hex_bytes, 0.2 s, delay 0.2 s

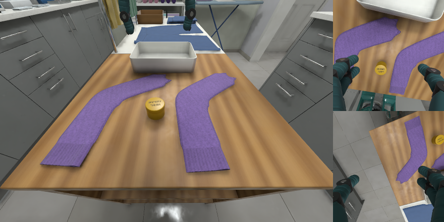R 248 -88 176, -1 100 -1, -96 0 28, 105, tips 0 -62 146, 12 60 147, -12 60 147. L -16 50 294, 0 100 0, 99 0 15, 106, tips 0 62 146, 12 -61 147, -12 -61 147. Base. Head 0 48. Camera 230, 0 74 67, 100 0 0

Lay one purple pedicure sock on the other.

7E595E9057E17F3AAD6208008418018007A67FF8007A67FF7636F78377FB80C68E5F88007C980280085E80080085E800800800800800800
